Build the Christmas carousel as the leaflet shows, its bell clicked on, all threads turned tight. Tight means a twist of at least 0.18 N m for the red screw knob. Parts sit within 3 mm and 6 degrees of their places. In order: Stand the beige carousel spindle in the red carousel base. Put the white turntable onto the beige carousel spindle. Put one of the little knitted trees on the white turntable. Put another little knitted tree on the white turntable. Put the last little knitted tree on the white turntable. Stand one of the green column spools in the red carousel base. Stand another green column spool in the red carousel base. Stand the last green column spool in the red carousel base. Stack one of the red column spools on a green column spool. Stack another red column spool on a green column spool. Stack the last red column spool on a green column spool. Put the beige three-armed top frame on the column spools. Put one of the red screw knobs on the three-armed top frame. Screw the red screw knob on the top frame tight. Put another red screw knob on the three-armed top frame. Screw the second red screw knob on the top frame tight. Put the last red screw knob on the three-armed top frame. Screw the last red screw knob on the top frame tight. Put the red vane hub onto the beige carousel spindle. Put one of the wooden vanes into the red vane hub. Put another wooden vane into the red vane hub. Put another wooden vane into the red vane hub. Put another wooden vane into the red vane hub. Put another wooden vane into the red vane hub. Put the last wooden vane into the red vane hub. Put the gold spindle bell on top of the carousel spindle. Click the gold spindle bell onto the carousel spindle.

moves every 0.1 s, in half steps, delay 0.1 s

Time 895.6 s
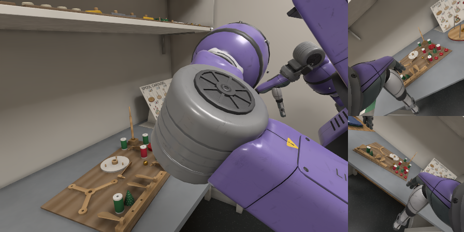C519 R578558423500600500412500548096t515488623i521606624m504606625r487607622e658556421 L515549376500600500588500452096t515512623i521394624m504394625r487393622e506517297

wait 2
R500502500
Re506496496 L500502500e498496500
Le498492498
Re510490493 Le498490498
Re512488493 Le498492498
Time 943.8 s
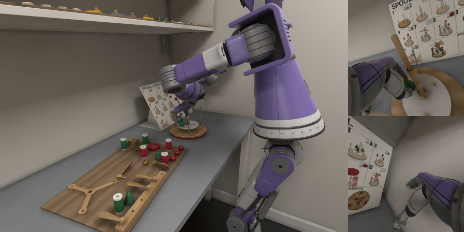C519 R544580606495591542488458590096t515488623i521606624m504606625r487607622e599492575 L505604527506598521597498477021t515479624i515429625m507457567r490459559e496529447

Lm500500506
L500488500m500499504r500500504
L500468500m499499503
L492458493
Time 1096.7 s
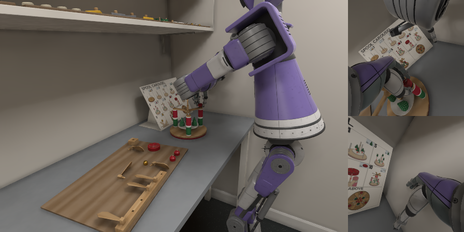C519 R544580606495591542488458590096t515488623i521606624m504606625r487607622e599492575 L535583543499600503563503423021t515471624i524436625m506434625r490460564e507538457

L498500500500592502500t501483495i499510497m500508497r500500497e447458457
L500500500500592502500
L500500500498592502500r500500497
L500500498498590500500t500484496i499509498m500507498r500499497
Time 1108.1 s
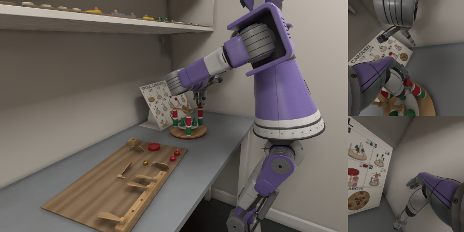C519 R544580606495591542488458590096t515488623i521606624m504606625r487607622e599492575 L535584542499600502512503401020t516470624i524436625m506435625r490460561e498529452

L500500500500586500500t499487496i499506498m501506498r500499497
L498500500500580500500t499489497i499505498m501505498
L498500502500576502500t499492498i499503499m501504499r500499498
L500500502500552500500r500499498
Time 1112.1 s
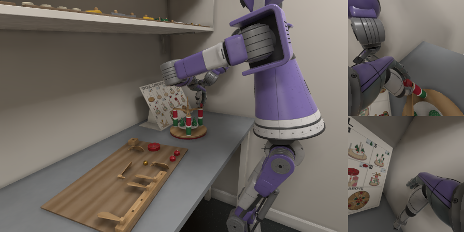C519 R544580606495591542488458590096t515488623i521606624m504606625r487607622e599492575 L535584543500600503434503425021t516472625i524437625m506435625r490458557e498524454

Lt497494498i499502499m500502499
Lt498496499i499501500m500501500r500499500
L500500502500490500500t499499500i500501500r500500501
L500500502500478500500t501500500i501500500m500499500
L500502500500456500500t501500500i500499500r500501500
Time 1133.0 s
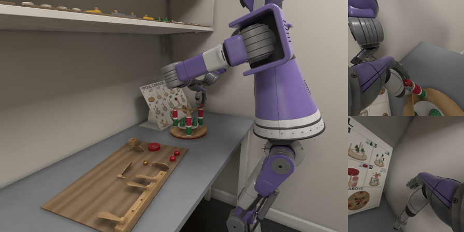C519 R544580606495591542488458590096t515488623i521606624m504606625r487607622e599492575 L535584543500600503434502425022t516472625i524435625m506435625r490458557e498527454

L502502500500444498500t500501500i500498500m500499500e500530474
L500502500500422498500t501501500i500498500m500498500
L500500500500412498500t501502500i500497500m500497500e513542483
L502500500500406498500i500499500
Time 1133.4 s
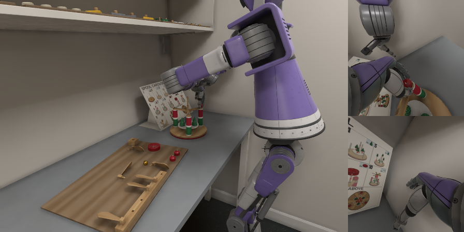C519 R544580606495591542488458590096t515488623i521606624m504606625r487607622e599492575 L535584543500600502481502402027t516474625i524433625m506432626r490459558e499533450

L500498502502402498500
L498498502502402498500t499501500i500499500r500501504
L500500500500402498500r500501506e557538542
L502500500500410500500r500501506
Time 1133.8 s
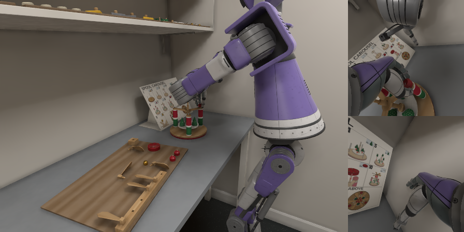C519 R544580606495591542488458590096t515488623i521606624m504606625r487607622e599492575 L535584543501600503552502415030t516475625i524431625m506431626r490460561e509544454

L502500500500444502500r500500504
L500500500498480502500
Lr500499502
L500500498
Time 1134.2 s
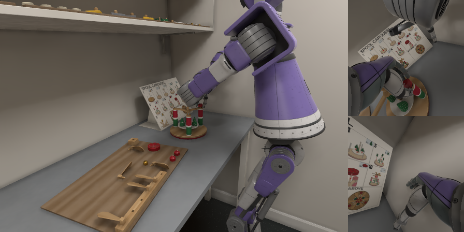C519 R544580606495591542488458590096t515488623i521606624m504606625r487607622e599492575 L535584543500600503572502431030t515476625i524431625m506431626r490460565e515546459

Lt500496500i500502500m500503500r500500501
L500500500500504500500t500495500i500504500m500505500
L500502500500508500500t500498499i500502500m500502499
L498500500500512500500t500491497i499503499m500504498r500500499
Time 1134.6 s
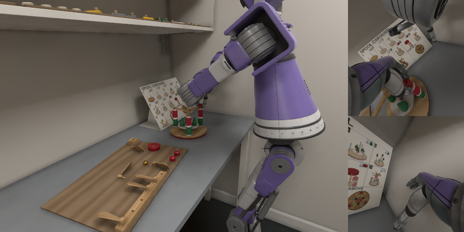C519 R544580606495591542488458590096t515488623i521606624m504606625r487607622e599492575 L535584543500600503570502429024t516473625i524434625m506434626r490460566e514546458

L500500500500522500500t501482495i499507498m500507497r500500497
L500500500500552502500t502475492i498511497m500511496e462480472
L500500500500582502500t502472490i498512496m499512495r500500497
L498500500500596502500t502475491i498510497r500500497
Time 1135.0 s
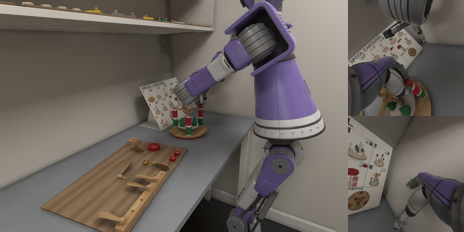C519 R544580606495591542488458590096t515488623i521606624m504606625r487607622e599492575 L535584543499600503539503408020t516470624i523435625m506435625r490460563e507542453

L498500500500598502500t501477492i499509497m500510496r500500497
L498500500500596502500t500480493i499508498m501509497r500500497
L500500500500594502500t500483494i499507498m501508497r500500497
L500500502500590502500t499485495i499506498m500507497
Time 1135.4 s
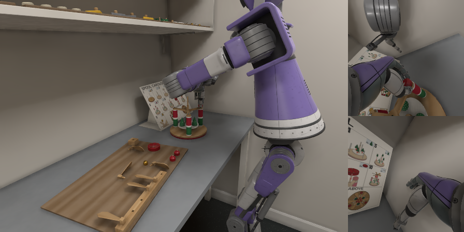C519 R544580606495591542488458590096t515488623i521606624m504606625r487607622e599492575 L535584542499600503468502405020t516470624i524435625m506435625r490460559e499532450

L500500502500584500500t499486496r500499498
L500500502500562500500t499487496i499505499m500506498r500499498
L502498502502528500500t500486496
Lt500484496i499506499m500507498r500499499
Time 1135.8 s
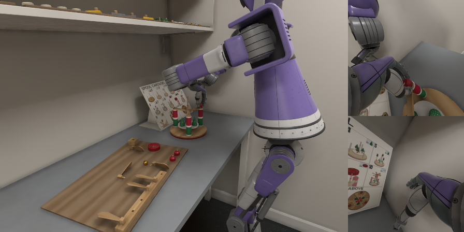C519 R544580606495591542488458590096t515488623i521606624m504606625r487607622e599492575 L535584543499600503431502428021t516471624i523435625m506435625r490459557e500529454

hold
Lt499485496m500507498r500499499
L502500502500494498500t500493498i500503499m500503499
L500500502500484498500t500500499i500499500m500499500r500501500
L502500500500462500500t500501500e497514482
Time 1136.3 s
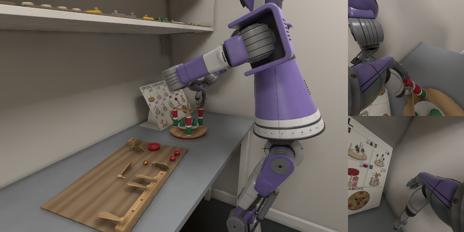C519 R544580606495591542488458590096t515488623i521606624m504606625r487607622e599492575 L535584543500600504433503425022t516472624i524435625m506435625r490458556e499529453

L502502500498434498500t500501500i500498500m500498500e502534472
L502502500500416498500t500501500i500497500m500497500
L500500500500408498500t501501500i500498500
L500498500502416498500
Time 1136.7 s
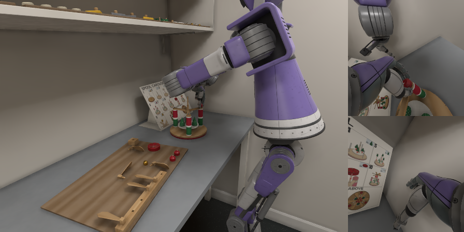C519 R544580606495591542488458590096t515488623i521606624m504606625r487607622e599492575 L535584543500600502479502402027t515474624i524432625m506432625r490459556e501537449

L500500502502452498500t500502500r500501504
Li500499500r500501505
L498500498500498502500r500500507
L500500498r500500505
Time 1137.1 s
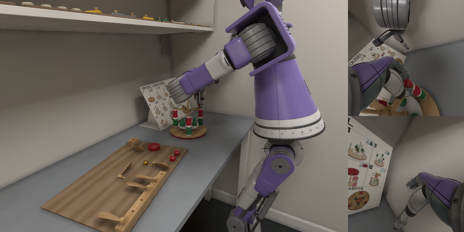C519 R544580606495591542488458590096t515488623i521606624m504606625r487607622e599492575 L535584543500600504509503400029t516475624i524431625m506431625r490460560e503540449

Lr500500504
Lt499496500i500503500m500504500r500500503
L500502500500504500500t499495500i500504500m500505500
L500502500500510500500
